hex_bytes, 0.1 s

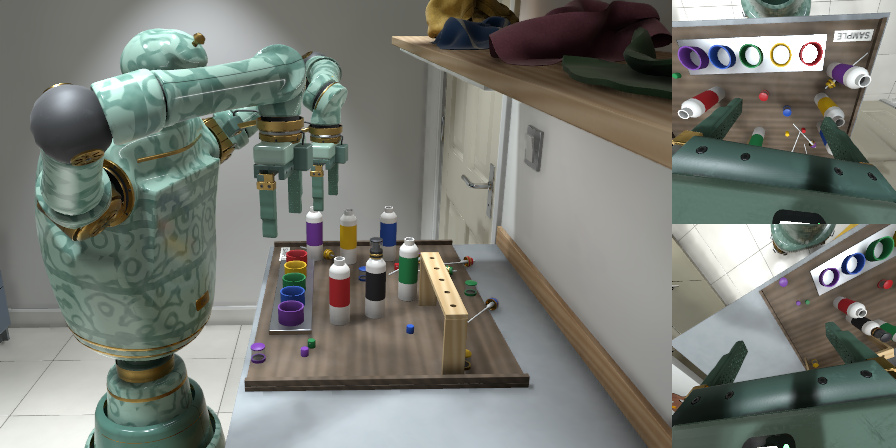R -82 295 901, 0 100 0, 24 0 97, 110. L -23 367 1255, 0 100 0, 24 0 97, 110. Base. Camera 570, 0 32 95, 100 0 0

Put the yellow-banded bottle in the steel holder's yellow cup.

7E78A08757DA7A37805D17EB8998408008007475D1800800800
